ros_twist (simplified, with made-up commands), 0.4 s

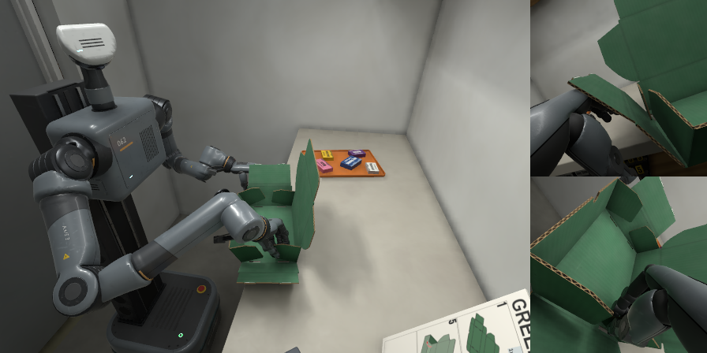R 583 -134 891, 36 0 -93, 4 100 1, 0, tips 15 34 124, 23 47 123, 6 48 121, -13 49 119. L 477 144 902, 51 -17 -85, -85 -24 -46, 96, tips 17 9 123, 29 -103 125, 6 -103 125, -18 -103 121. Base. Camera 675 -674 1483, -18 83 -53, 98 20 -3

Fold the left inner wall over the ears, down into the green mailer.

right_twist: {linear: {x: 0.016, y: 0.000, z: -0.002}, angular: {x: 0.00, y: 0.00, z: 0.00}}
right_gripper: {position: 0.000}
right_thumb: {thumb_x: 0.005, thumb_y: 0.000, thumb_z: 0.000}
right_index: {index_x: 0.000, index_y: 0.000, index_z: 0.000}
right_middle: {middle_x: 0.000, middle_y: 0.000, middle_z: 0.000}
right_ring: {ring_x: 0.000, ring_y: 0.000, ring_z: 0.000}
left_twist: {linear: {x: 0.016, y: -0.001, z: 0.000}, angular: {x: 0.00, y: 0.00, z: 0.00}}
left_gripper: {position: 0.096}
left_thumb: {thumb_x: 0.000, thumb_y: 0.000, thumb_z: 0.000}
left_index: {index_x: 0.000, index_y: 0.000, index_z: 0.000}
left_middle: {middle_x: 0.000, middle_y: 0.000, middle_z: 0.000}
left_ring: {ring_x: 0.000, ring_y: 0.000, ring_z: 0.000}
cmd_vel: {linear: {x: -0.010, y: 0.000}, angular: {z: 0.001}}
